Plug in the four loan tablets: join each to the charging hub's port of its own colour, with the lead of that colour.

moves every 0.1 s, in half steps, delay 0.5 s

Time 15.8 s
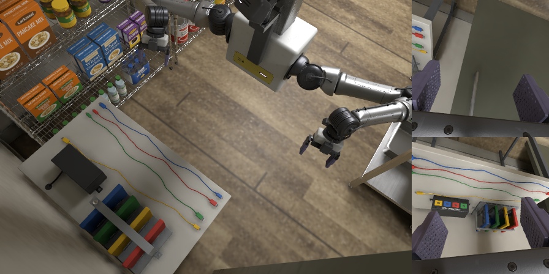C566 R467747444489589455599504485094e448743533 L621750343476590464588505454094e709717386

hold
R500496500 L500496500
R500488500e500488500 L500488500e500488500
R500474500e500472500 L500474500e500472500
R500462500e501458503 L500462500e500458500
R500452500e500454500 L500452500e500454500
R500442500e498452495 L500442500e499454497
R500444500e498452495 L500444500e499454497
R500450500e499452497 L498450499e500452500
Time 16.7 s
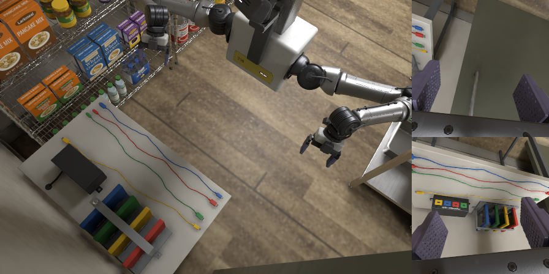C566 R467744444489589456599504485094e448740533 L621747343476590464588505454094e708715386

R500458500e500456500 L500458500e500456500
R500458500e500456500 L500458500e500456500
R500458500e500456500 L500456500e500456500
R500456500e500456500 L500456500e500456500
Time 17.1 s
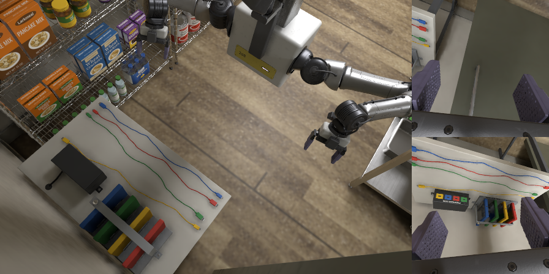C566 R467733444489589456599504485094e448731532 L621736343476590464588505454094e708705386

R500456500e500456500 L500456500e500456500
R500458500e500456500 L500458500e500456500
R500456500e500456500 L500458500e500456500
R500456500e500454500 L500456500e500456500
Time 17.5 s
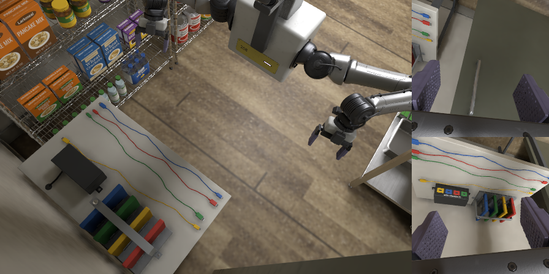C566 R467724444489589456599504485094e448721532 L621727343476590464588505454094e708696386

R500456500e500456500 L500456500e500456500
R500464500e501458503 L500464500e501456503
R500476500e502466505 L500476500e501462503
hold
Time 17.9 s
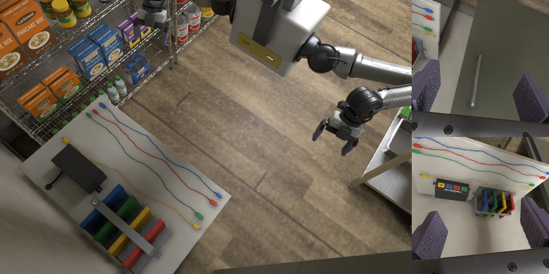C566 R467714444489589456599504485094e448712532 L621718343476590464588505454094e708687386

hold
hold
hold
hold
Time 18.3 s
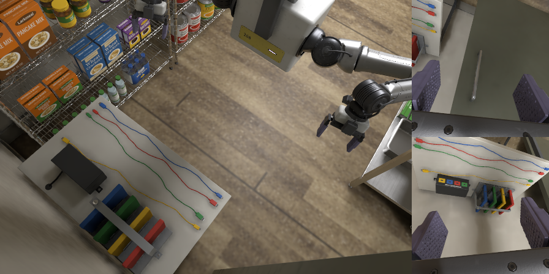C566 R467707444489589455599504485094e448704533 L621710343476590464589505454094e708678386

hold
B506500500
B517500500
B530500499
B542501499
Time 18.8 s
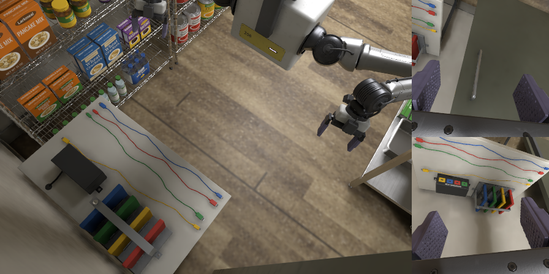C566 R467707444489589456599504485094e448703533 L621710343476590464588505454094e708677386

B552501499
B560500499
B565500499
B568501499
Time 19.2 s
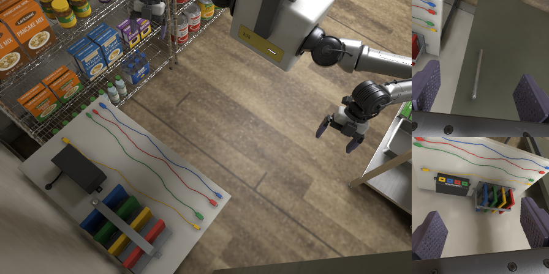C566 R464707439489589456599504485094e445703528 L617710338476590464588505454094e705677381

B568501499
B566501499
B561501499
B553501499
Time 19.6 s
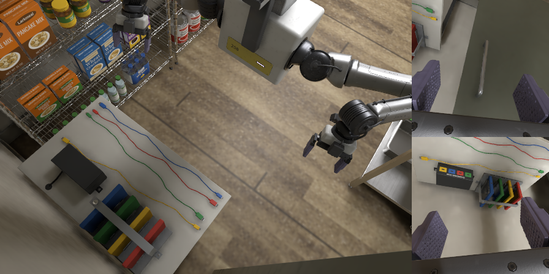C566 R448707421489589456599505484094e430703510 L601710319476590464588505453094e689677362

B544501499
B533500499
B521500499
B509501500
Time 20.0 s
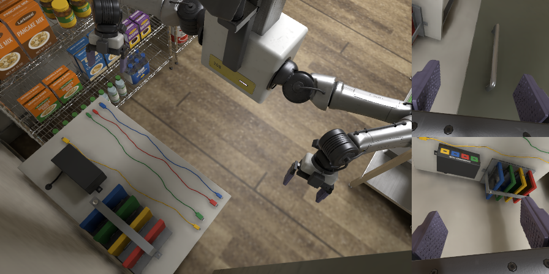C566 R431707399489589456599505484094e413703489 L584710297476590464588505453094e672677340

hold
hold
hold
hold
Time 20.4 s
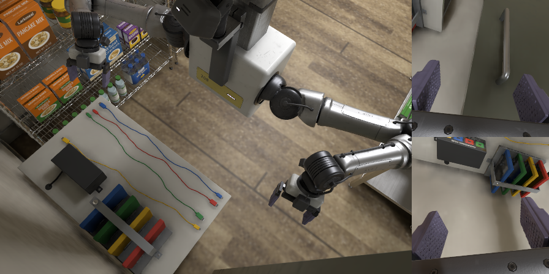C566 R422707388489589456599505484094e404703477 L574710286476590464588505453094e663677328

hold
hold
R500500500
hold
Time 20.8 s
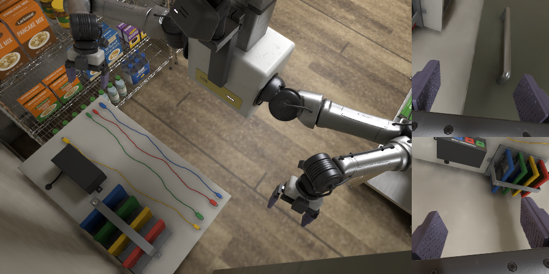C566 R422707388489589456599505484094e404703477 L575710286476590464588505453094e663677328

hold
R493512501503494503460 L494506493501492503460
R484530502506488507460 L486516486505482504460
R471558501511480511460 L473532472510466508460
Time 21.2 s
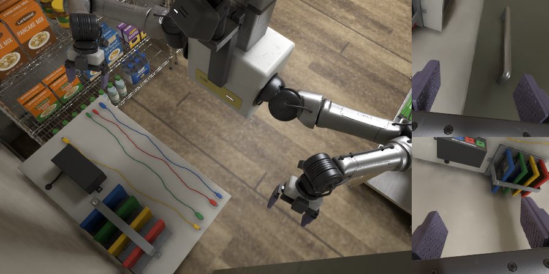C566 R422707388489589456599504484094e404703477 L575710286476590464588505453094e663677328

R459580501514472512500 L461544463514450514500
R454592503516468513460 L456552465517434517500
R454592503516468513460 L455556471519422518460
R454592503516468513460 L455560478518416520460e425654412
R452592502516468513468 L453564483516412519460e421626434
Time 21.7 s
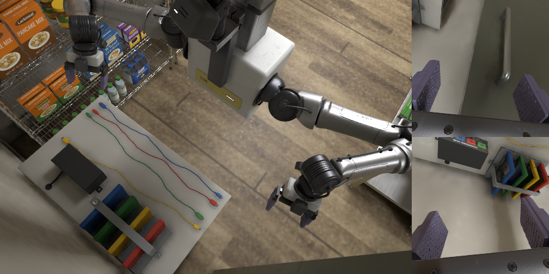C566 R420711388488590458599508490093e405705479 L573712284477591464592507461094e660680322

R453594505516468513500 L454564490514412519466
R454596503515466510500 L454568497513412520500e432572464
R452596502515466510500 L455568504511410520500e445548471
R452594502516466509500 L457566506510410519500e448536475
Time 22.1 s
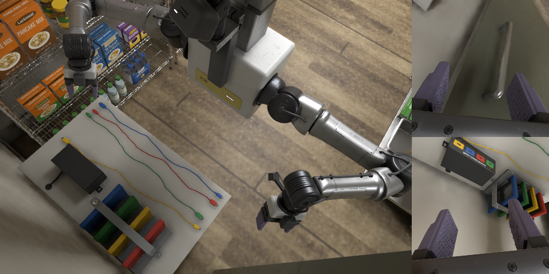C566 R411730388489593466598517514057e406709482 L564723277483593467597522510065e647706303

R454592503516466509500 L457564511508410518500e451530478
R454594503516466509500 L457566515506410517500e452526479
R452594500517466507500 L458566518504410517500e450520480
R453594498517466507500 L460568519502410516500e448528484
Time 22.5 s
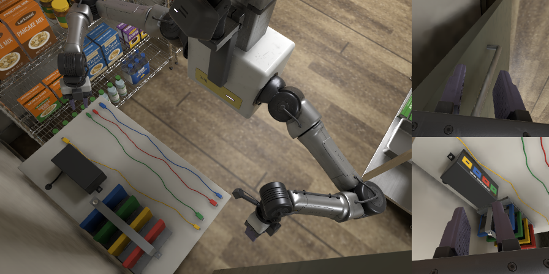C566 R401750389489596474590521539030e407713482 L554737275491594468568530567029e634722294

R453592494517464507500 L458566518501410518500e450528486
R452592491516464504500 L458568520500410517500e450524486
R451592487516466502500 L460566519498410516500e451518487
R452590485516466502500 L458566518496410516500e445524491
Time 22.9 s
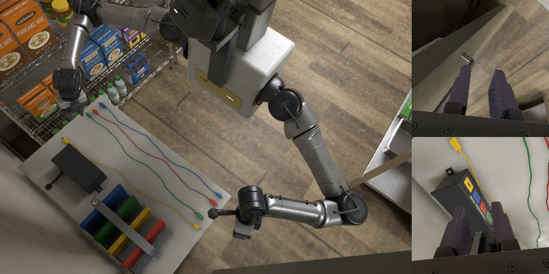C566 R391770390488598483576520562030e406720477 L545751278499595470510530595026e623728290

R457578483516464502500 L458564518494410515500e445528493
R462564483516464502500 L460566520492410514500e443530497
R474544483513472501500 L460566520490410513500e442530498
R484526487508480501500 L458566518488410513500e442528500
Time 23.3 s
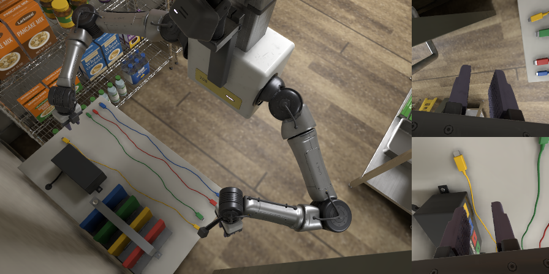C566 R381789388489599492557513581030e405728468 L537765282507596472447527580026e612733287

R491512494 L458566518487410512500e441536507
R496502499502496501500 L458566520484410513500e441530507
R500500500 L459566522482410512500e441538513
L460564519481412510500e445548523
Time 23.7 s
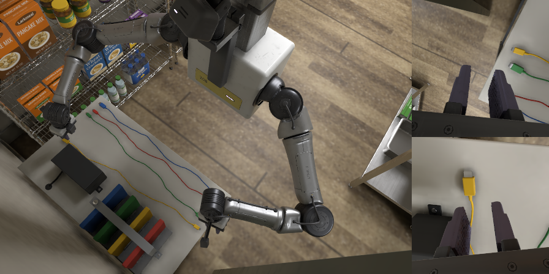C566 R372805385489599501535503594030e405734456 L528779285515596475407523530026e601739286

L465558516484422509500e451552530
L468550515484434507500e460546529
L478534511487452506500e472532521
L487522506492470503500
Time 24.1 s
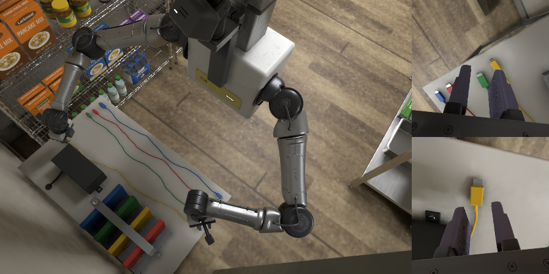C566 R371807384489599503528500596030e405735454 L519793289523595477407514466026e588746288

L495510502495486502500
hold
hold
hold
